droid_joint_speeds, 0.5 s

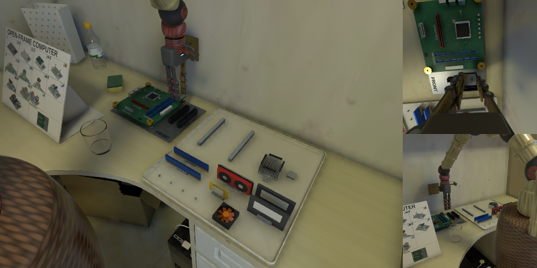R joints 9 43 28 66 0 42 -76, 712 -106 876, -1 0 -100, 93 -38 -1, 31. Torso joints 313. Base. Camera -2 -407 1379, 70 21 -68, 29 -96 0

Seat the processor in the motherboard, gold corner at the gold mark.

[-0.33, 0.15, -0.08, -0.16, -0.02, 0.11, 0.26, 0.79, 0.000, 0.000, 0.000, 0.000]
